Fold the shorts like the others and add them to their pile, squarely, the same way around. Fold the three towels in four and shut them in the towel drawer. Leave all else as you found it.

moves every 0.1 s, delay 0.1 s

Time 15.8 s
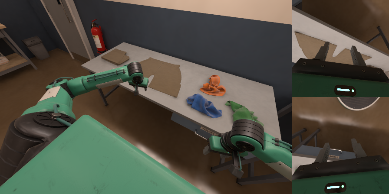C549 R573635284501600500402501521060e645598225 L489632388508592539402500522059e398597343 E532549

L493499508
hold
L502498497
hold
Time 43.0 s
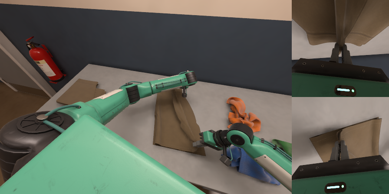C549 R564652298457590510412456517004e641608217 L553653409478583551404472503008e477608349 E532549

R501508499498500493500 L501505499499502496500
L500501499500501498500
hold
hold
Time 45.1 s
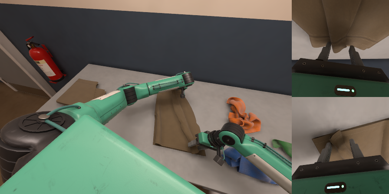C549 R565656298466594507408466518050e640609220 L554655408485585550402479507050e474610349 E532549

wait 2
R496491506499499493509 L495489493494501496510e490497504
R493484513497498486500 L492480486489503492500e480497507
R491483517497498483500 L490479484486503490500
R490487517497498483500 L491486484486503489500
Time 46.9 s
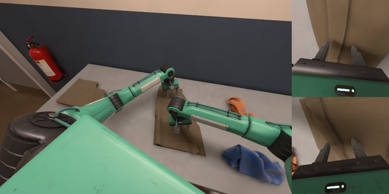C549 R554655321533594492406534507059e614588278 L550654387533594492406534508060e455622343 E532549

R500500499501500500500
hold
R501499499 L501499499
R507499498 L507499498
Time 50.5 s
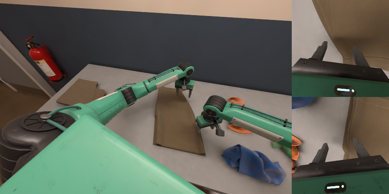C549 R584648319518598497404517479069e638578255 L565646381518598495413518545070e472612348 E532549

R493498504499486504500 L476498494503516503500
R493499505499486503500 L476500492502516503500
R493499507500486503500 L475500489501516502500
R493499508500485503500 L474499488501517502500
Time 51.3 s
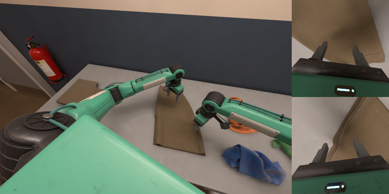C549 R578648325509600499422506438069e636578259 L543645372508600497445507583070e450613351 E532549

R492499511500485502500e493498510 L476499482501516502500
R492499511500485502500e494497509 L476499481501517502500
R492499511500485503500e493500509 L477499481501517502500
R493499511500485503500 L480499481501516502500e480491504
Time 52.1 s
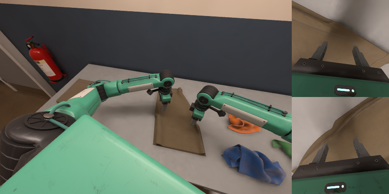C549 R571648335502600500457501410069e631576266 L526645357502600499491502600070e434608352 E532549

R496505508500486502500 L493506483501516501500
R496519508500487501500 L495522485500515501500
R497530506500488500500 L497537486500514501500
R498523503500493500500 L498528492500508500500
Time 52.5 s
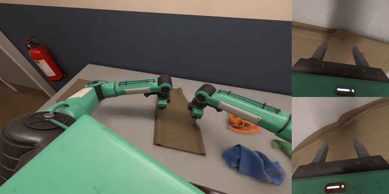C549 R570651339500600500474500403069e628578269 L523649352500600500512500599070e432608352 E532549

hold
R501499499501500500500 L500499499
hold
hold
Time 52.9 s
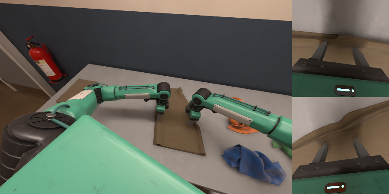C549 R569657340500600500481500402069e626582269 L523657350500600500519500598070e431611350 E532549

L500499499
hold
R501498499 L501499498
hold
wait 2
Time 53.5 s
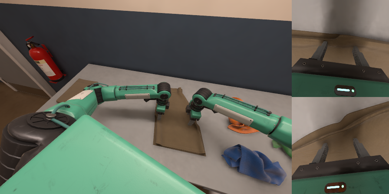C549 R570657340500600500480500402069e627581269 L523657350500600499519501598070e431611350 E532549

R500502499 L500501499
R500508499 L500507499
R500510499 L500509499
R500506499 L500506499
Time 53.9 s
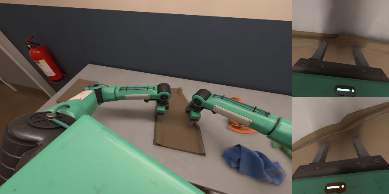C549 R570660340500600500480500402069e626583269 L523659350500600499519501598070e431612349 E532549

R500502499 L500503500
hold
L499500499
R500500499
hold
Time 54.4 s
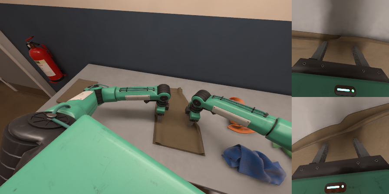C549 R570660340500600500480500402069e626583269 L523660350500600499519501598070e431612349 E532549

hold
R500500499500500500490 L500500499500501500490
R500501499500500500490 L500501499500501500490
R500502499500500500490 L500501499501500500490
R500502499500500500490 L500501499501500500490
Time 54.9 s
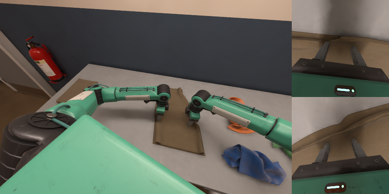C549 R570661340500600500480500402058e626583269 L523660350500600499519500598054e431612349 E532549

L500502499500500500500
L500502499499500500497
R500503499
L500502499
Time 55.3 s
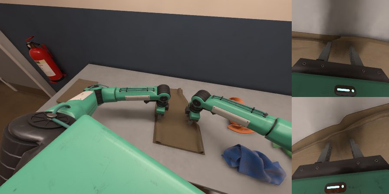C549 R570661340500600500480500402050e626584269 L523660350500600500519500598048e431612349 E532549

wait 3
R500503499500500500490 L500502499500500500490
R500502499500500500490 L500502499500500500490
R500502498500500500490 L500502499500500500490
L500502498500500501490
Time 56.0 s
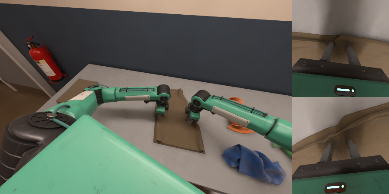C549 R570661340500600500480500402041e626584269 L523660350500600500519500598039e431612349 E532549

R500503499500500500497
L500503498499500500500
hold
L500502498
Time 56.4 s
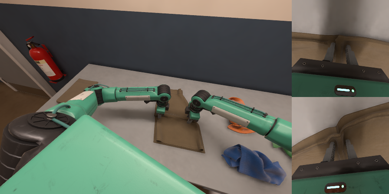C549 R570661340500600501481501402030e626584269 L523660350500600500519500598029e431612350 E532549

R501502498
hold
hold
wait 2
R500502499500500500490 L500502498500500500490
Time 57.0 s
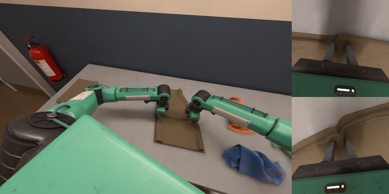C549 R570661340500600501481501402029e626584269 L523660350500600500519500598029e431612349 E532549

R500503499500500500490 L500502498500500500490
R500503499500500500490 L499503498499500500493
hold
L499502499
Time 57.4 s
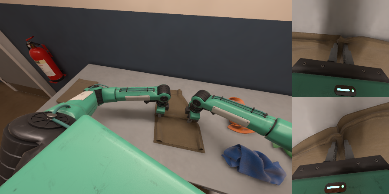C549 R570661340500600501481501402019e626584269 L523660350500600500519500598015e431612349 E532549

hold
R500499499500500500500 L500499499500500500500
hold
hold
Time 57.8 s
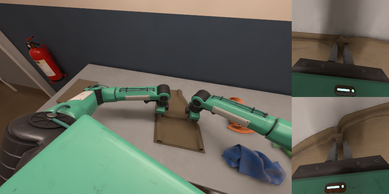C549 R570660340500600501481501402015e626583269 L523660350501600500519500598014e430612349 E532549

hold
R500500499
R500500499500500500485 L500500499500500500485
R500501499 L500501499
R500502499 L500502499
hold
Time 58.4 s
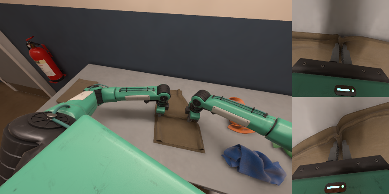C549 R570661340500600501481501402011e626584269 L523660350501600500519500598007e430612349 E532549

R500502499
R500503499
L500503499
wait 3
R500493499 L499492499
R500483499 L499483499
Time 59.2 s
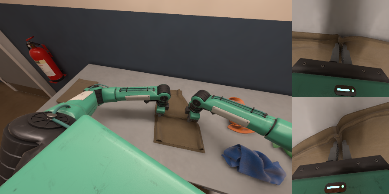C549 R570660340500600501481501402011e626584269 L523660350500600500519500598007e431612350 E532549

R500476499 L500477499
R500474498 L500475498
R501474498 L500474499
R500475499499500500500 L500475499
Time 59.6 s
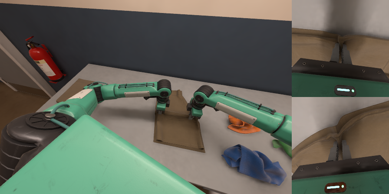C549 R570651340500600501481501402011e627580269 L523650350501600500519500598007e431609351 E532549

R500475499 L500476499500501501500
R500475499 L500476500e505484510
R501475498e502485501 L500476499e503477513
R501477498 L500477499e502476512
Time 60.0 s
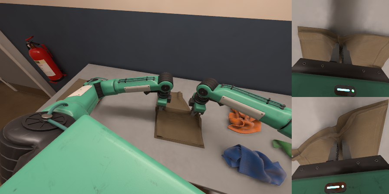C549 R570639340500600500481500402011e629573269 L523639350500600500520500598007e432602355 E532549

R500485498 L499485498e502485507
Le501493503
hold
hold
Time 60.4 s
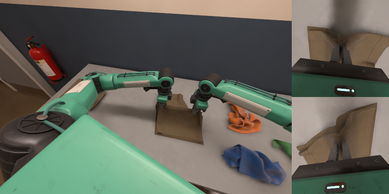C549 R570635340500600500481500402011e629571269 L523636350500600500520500598007e432598357 E532549

L500499499
hold
hold
R501499498
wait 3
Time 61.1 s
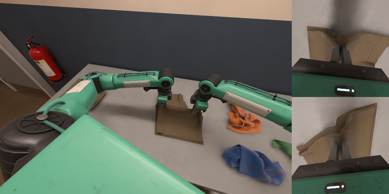C549 R570636340500600500481500402010e629571269 L523636350500600500520500598007e432598357 E532549

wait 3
R500497499 L500497499
R500491499e499494501 L500491499e502494500
R500483498e499486501 L500483499e502486500
R500476498e499480501 L500476499e502480500
R500474498e499478501 L499474498e502478501
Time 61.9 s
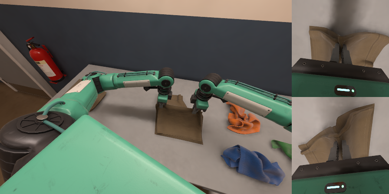C549 R570635339500600500481500402010e629570268 L523635350500600500520500598007e432598357 E532549

R500476499e499479501 L500476498e502479501
R500479499e499481501 L500479499e502480500
R500479499e499481501 L500479499e501480500
R500480499e499481501 L500480499e501480500
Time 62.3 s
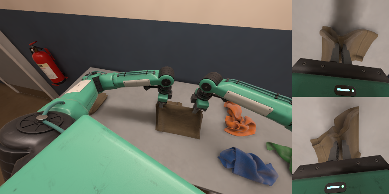C549 R570634339500600500481500402010e630570269 L523634350500600500520500598007e433597357 E532549

R500479498e499481501 L500479499e501480500
R500479498e499480501 L500478499e501480500
R500481499e499481501 L500481498e501481500
R500488499e498486501 L499488498e501485499
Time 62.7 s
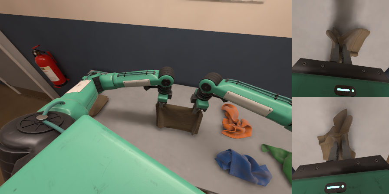C549 R570634339500600500481500402010e630570269 L523634350500600500520500598007e432597357 E532549

hold
hold
hold
hold
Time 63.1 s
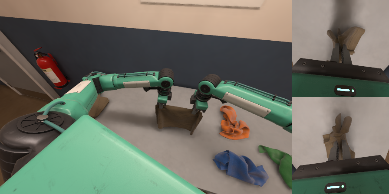C549 R570636339500600500481500402010e629571269 L523636350500600500520500598007e432598357 E532549

hold
hold
hold
L500499499
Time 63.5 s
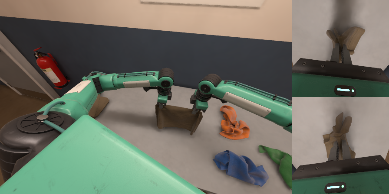C549 R570636339500600500481500402010e629571269 L523636350500600500520500598007e432598357 E532549

hold
hold
hold
R500482498 L500482499e502484507
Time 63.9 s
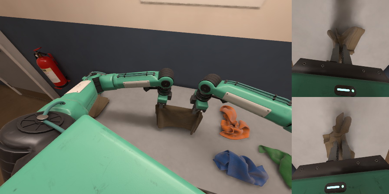C549 R570636339500600500481500402010e629571269 L523636350500600500520500598007e432598357 E532549

R500465499 L499466499e504470512
R500460499 L499460500e503464513
R500465498 L499465499500500501500e503468511
R499470499500502500500 L499470501500501501500e504473508
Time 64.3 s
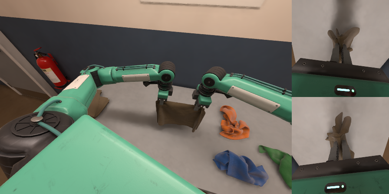C549 R569623339500600500481500402010e630563269 L523623350500600500520500598007e433585362 E532549

R498474500500504500500 L498475503500504500500e500474506
R495478501500507500500 L496478506500507500500e497479504
R492480503499509500500 L494479510500509500500e496486502
R488481505500510499500 L493481516500510500500e494490501
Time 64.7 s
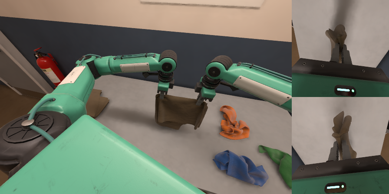C549 R568613340499600500473500404010e629559270 L522613352500600500527500596007e431576364 E532549

R485482507500511499500 L491483521501510500500
R482485508500511500500 L489485526501511500500
R480488509500510500500 L488488529500511500500
R478491510500510500500 L487491532500510500500
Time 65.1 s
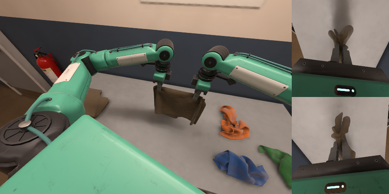C549 R562607343500600500460500408010e625556274 L518607361500600500540500592007e428573363 E532549

R478493510500510500500 L487493531501510500500
R486496506 L492496519
R495498500501502500500 L498498506501502500500
R501499497
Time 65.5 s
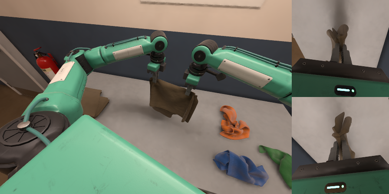C549 R554604347500600499449500414010e618555280 L514605373500600500551500586007e424571362 E532549

hold
L500498498
hold
hold
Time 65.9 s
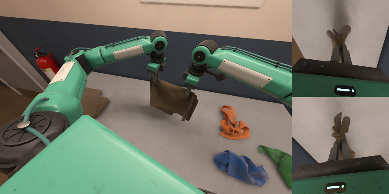C549 R554604347500600500448500414010e618555280 L513605373500600501551499586007e423571363 E532549

L499498498
hold
hold
hold
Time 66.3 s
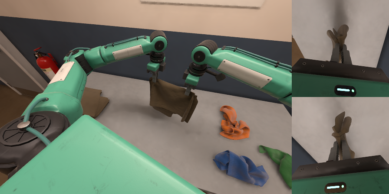C549 R554604347500600500448500414010e618555280 L513605373500600501551499586007e423571362 E532549

hold
hold
hold
hold
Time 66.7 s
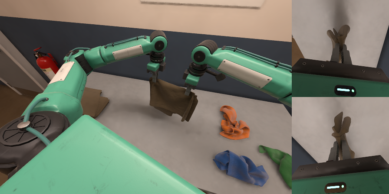C549 R554604347500600500448500414010e618555280 L513605373500600501551499586007e423571362 E532549

B500502501
B498507503
B495515506
B492524509
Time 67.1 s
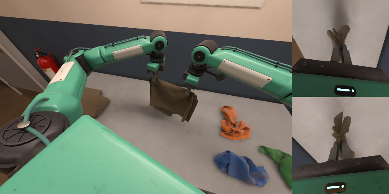C549 R553604348500600500448500414010e617555280 L513605373500600501551499586007e422571363 E532549

B489532512
B486539516
B484546519
B483552521
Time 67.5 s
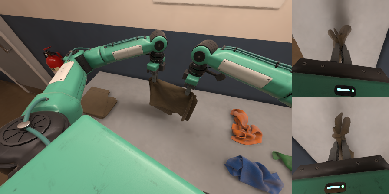C549 R553604347500600500448500414010e614555282 L513604373500600501551499586007e419571362 E532549

B481557523
B479561525
B477564526
B477566526
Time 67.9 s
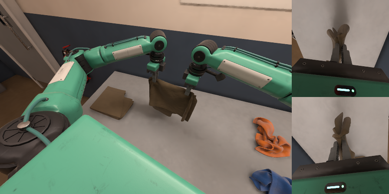C549 R554604347500600500448500414010e617555280 L513605373500600501551499586007e423571362 E532549

B477567527
B477567527
B477565526
B478562525
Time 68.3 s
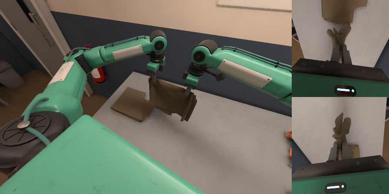C549 R554604347500600500448500414010e618555280 L513605373500600501551499586007e423571362 E532549

B480558524
B482553522
B484548519
B486542517
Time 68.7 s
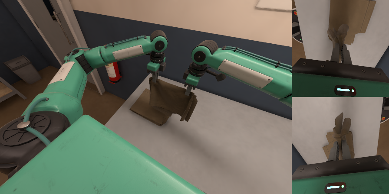C549 R554604347500600500448500414010e616555281 L514605373500600501551499586007e421571362 E532549

B489534514
B491526511
B494518507
B497509503
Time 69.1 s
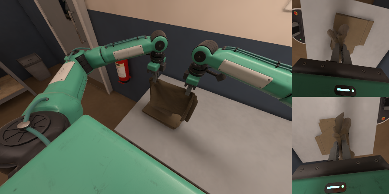C549 R555604347500600500448500414010e619555280 L514605373500600500551499586007e424571362 E532549

hold
hold
hold
hold
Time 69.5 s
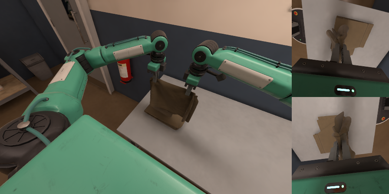C549 R554604347500600500448500414010e618555280 L514605373500600501551499586007e424571363 E532549

hold
hold
R501499498
hold
